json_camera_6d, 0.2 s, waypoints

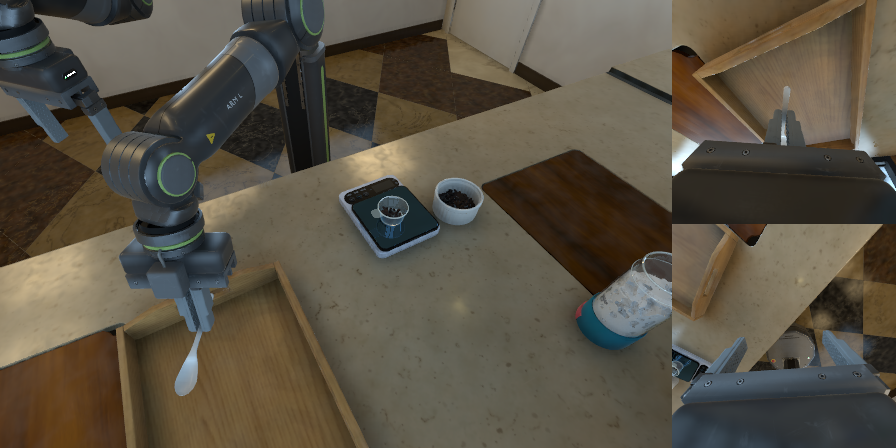R -361 -122 499, 3 63 77, -94 -25 25, 110. L -176 124 448, 3 86 51, 100 -2 -2, 7. Camera 528, -3 -64 -77
{"right": {"position": [-0.361, -0.122, 0.499], "rotation": [-0.351, 0.730, -0.586, -0.936, -0.253, 0.246], "gripper": 0.110}, "left": {"position": [-0.176, 0.124, 0.448], "rotation": [0.008, -0.514, 0.858, 1.000, -0.018, -0.020], "gripper": 0.007}}

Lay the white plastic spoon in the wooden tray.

{"right": {"position": [-0.360, -0.116, 0.506], "rotation": [-0.351, 0.729, -0.587, -0.936, -0.252, 0.246], "gripper": 0.110}, "left": {"position": [-0.175, 0.128, 0.454], "rotation": [0.008, -0.514, 0.858, 1.000, -0.018, -0.020], "gripper": 0.000}}
